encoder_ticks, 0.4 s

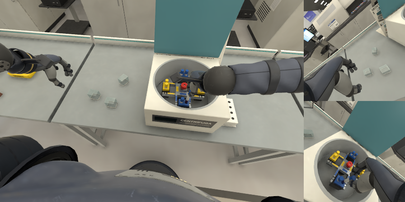R joints 102 35 -112 129 49 -75 100, 459 -78 231, 1 1 -100, 100 8 1, 8, tips 15 33 124, 24 56 125, 7 57 125, -10 43 56, -22 42 51. L joints 118 109 -111 135 65 -70 39, 380 420 279, 0 0 -100, -99 -15 0, 44, tips 15 -17 124, 24 -76 126, 7 -76 125, -10 -40 66, -21 -39 59. Torso joints 749. Base. Camera 117 14 665, 51 11 -85, 21 -98 0
3206,2444,774,3515,2603,1198,3187,8,15,33,124,24,56,125,7,57,125,-10,43,56,-22,42,51,3387,3287,783,3588,2787,1252,2486,44,15,-17,124,24,-76,126,7,-76,125,-10,-40,66,-21,-39,59,749,0,0,2048

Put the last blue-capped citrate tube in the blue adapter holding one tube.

3190,2441,766,3513,2580,1200,3195,0,14,43,122,23,53,124,6,51,123,-10,43,55,-21,41,52,3387,3287,783,3588,2787,1252,2486,43,15,-17,124,24,-76,126,7,-75,125,-10,-40,66,-21,-39,59,749,0,0,2048
